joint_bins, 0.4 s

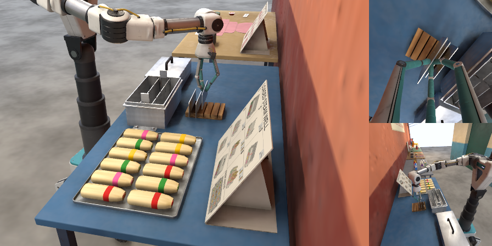R joints 75 18 -79 62 -106 88 33, 626 -22 114, 0 0 -100, -98 -18 0, 0, tips 0 -5 199, 4 5 199, -5 5 198. Torso joints 429. Base. Camera 1038 -1284 689, -33 81 -49, 93 37 -1

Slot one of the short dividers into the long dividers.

136 149 128 166 139 142 88 24 128 128 128 128 128 128 128 128 128 128 128 128 128
